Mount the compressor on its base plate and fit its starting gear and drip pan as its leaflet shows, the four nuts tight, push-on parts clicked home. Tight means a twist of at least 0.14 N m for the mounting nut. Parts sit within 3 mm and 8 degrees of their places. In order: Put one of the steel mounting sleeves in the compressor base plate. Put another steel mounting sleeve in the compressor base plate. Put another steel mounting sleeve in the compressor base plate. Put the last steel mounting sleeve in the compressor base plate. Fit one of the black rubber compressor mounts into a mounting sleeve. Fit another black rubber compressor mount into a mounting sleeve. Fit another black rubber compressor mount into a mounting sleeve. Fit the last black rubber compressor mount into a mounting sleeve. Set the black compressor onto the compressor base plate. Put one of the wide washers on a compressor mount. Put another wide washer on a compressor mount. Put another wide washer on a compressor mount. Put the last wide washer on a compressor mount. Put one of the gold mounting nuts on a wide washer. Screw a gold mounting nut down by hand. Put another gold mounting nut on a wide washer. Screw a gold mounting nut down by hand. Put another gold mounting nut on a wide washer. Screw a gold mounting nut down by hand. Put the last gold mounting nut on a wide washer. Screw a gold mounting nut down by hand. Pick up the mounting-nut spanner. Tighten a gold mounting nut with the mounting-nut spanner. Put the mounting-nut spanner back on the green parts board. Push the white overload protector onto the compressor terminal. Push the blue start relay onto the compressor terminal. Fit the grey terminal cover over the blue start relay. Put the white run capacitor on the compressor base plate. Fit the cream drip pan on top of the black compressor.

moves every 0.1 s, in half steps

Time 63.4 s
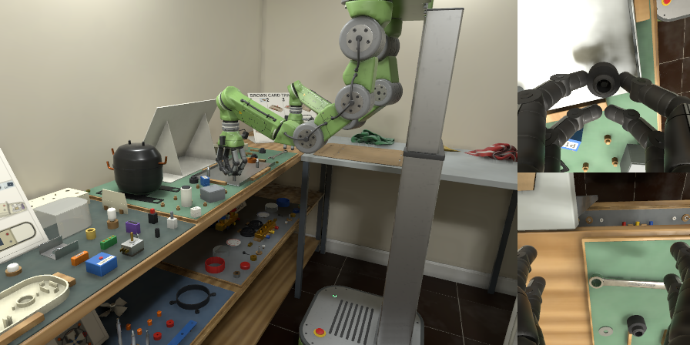C517 R545592669500600500458500409126t518426647i518574647m482574647r482426647e598551618 L478594556502600497577497436026t518520646i518478647m482491642r482509642e543554526

L502520499
L502524499
L502522499
hold
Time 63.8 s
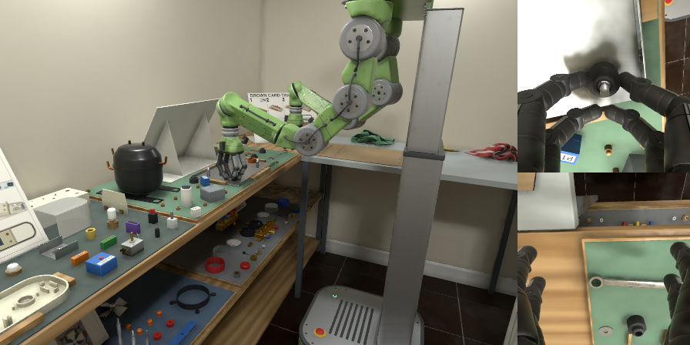C517 R545592669500600500458500409126t518426647i518574647m482574647r482426647e598551618 L478599555502600497577496436026t518520646i518478647m482491642r482509642e544556526

L502504499
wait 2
Lt500493498i500511497
Lt500498499i500504499
Lt500501500i500499500m500499500r500501500
Lt500501500i500499500m500498500r500502500
Lt500502500i500498500m500497500r500503500
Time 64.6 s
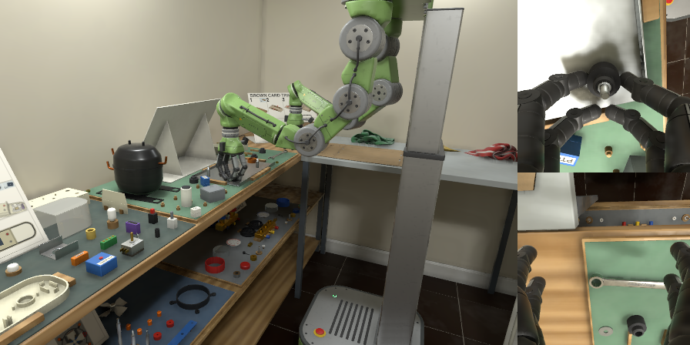C517 R545592669500600500458500409126t518426647i518574647m482574647r482426647e598551618 L478599556502600497577497436030t518522646i518477647m482490642r482510642e544557526

Lt500502500i500498500m500497500r500503500
Lt500505500i500494500m500491502r500509502
L502498499t500505500i500495500m500487503r500513503
Lt500503500i500497500m500487503r500513503
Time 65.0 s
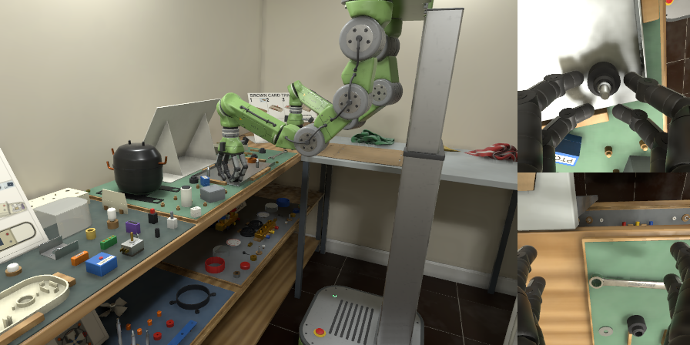C517 R545592669500600500458500409126t518426647i518574647m482574647r482426647e598551618 L478599556502600497577497436040t518527646i518472647m482480645r482520645e544557526

Lm500491502r500509502
Lm500495501r500506501
Lm500497501r500503501
Lr500502501
hold
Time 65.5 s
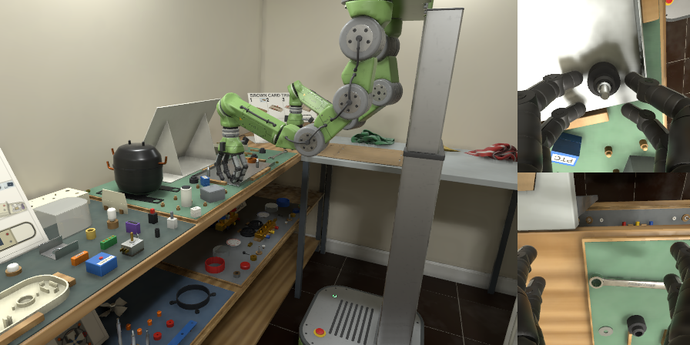C517 R545592669500600500458500409126t518426647i518574647m482574647r482426647e598551618 L478599556502600497577497436040t518528647i518472647m482473646r482528647e544557526

Lm500499500
L502496499t500502500i500499500m500497500r500502500
L502480499
L501462497
L492452497500502500500i500499500
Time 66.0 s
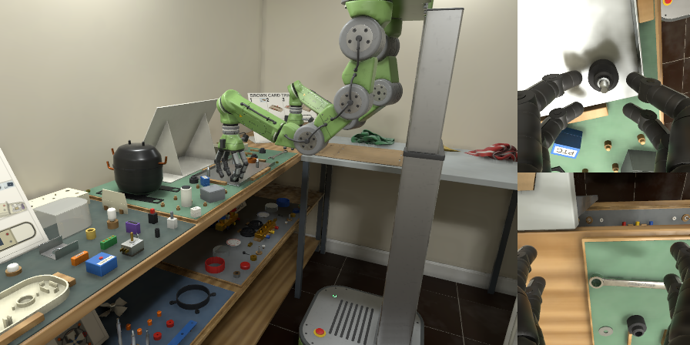C517 R545592669500600500458500409126t518426647i518574647m482574647r482426647e598551618 L478595556502600497577497436043t518530647i518471647m482470646r482529647e544555526

L478452499500506500500
L449462499500514500500
L422474498502524499500
L406492496503536501500
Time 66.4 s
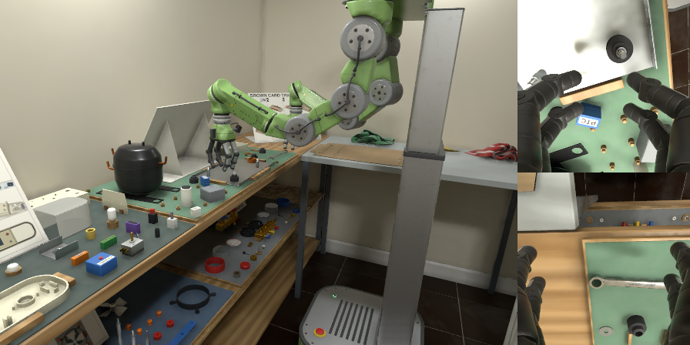C517 R545592669500600500458500409126t518426647i518574647m482574647r482426647e598551618 L468587555502600497570497429043t518530647i518470647m482470646r482530647e534549529

L400508492505544502500
L403514489505546502500
L408512486504542505500
L429508488504532505500
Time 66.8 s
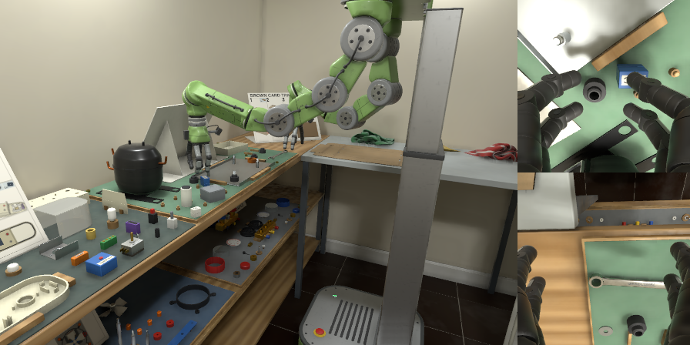C517 R545592669500600500458500409126t518426647i518574647m482574647r482426647e598551618 L447590554502600499545498411043t518530647i518470647m482470646r482530647e519541531

L451504494503522503500
L476502495502512504500
hold
hold
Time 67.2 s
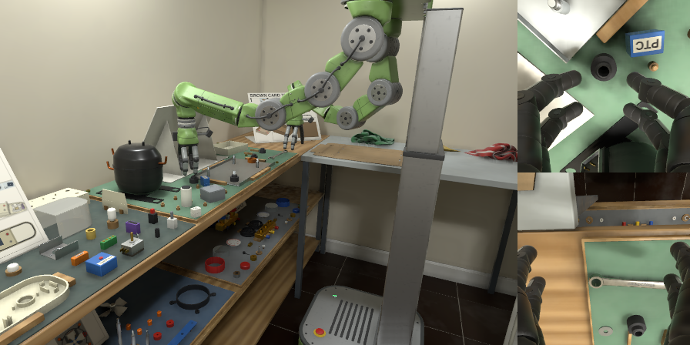C517 R545592669500600500458500409126t518426647i518574647m482574647r482426647e598551618 L440591553501600500535500406043t518530647i518470647m482470646r482530647e514538531

hold
hold
hold
L502500499
hold
